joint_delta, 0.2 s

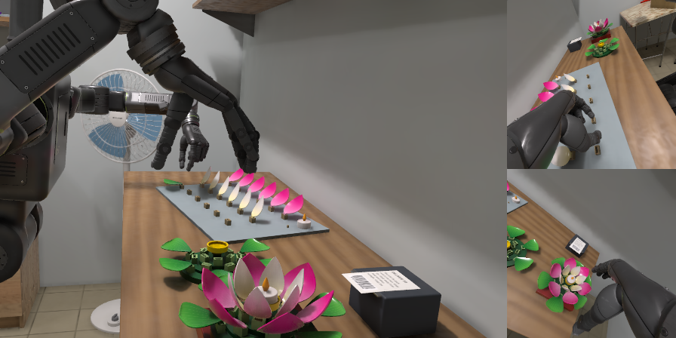R joints 130 100 -84 117 -88 94 -162, 328 -461 303, 0 0 -100, 100 0 0, 96, tips 15 -12 123, 21 106 124, 4 106 125, -13 107 122, -28 104 102. L joints 77 78 -73 85 126 -81 -58, 407 399 115, -22 -12 -97, -40 92 -2, 15, tips 15 -26 124, 15 -68 125, 6 -43 74, -10 -40 66, -21 -39 59. Torso joints 246. Base. Camera 233 -1069 425, 26 94 -21, 97 -25 6

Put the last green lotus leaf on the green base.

R502498502499501503500500 L526464475334496381354499t500500500i499499500m500500499r500500500l501500500 T498 B500500500
